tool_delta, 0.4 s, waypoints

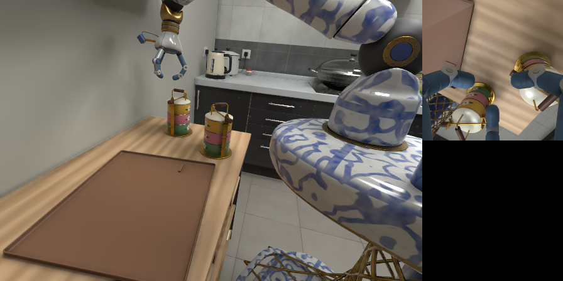R -151 134 790, -7 98 -21, 35 22 91, 48, tips 0 -32 133, 28 16 133, -27 16 133. Camera 375, 3 42 91, 100 -8 0

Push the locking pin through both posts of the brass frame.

done
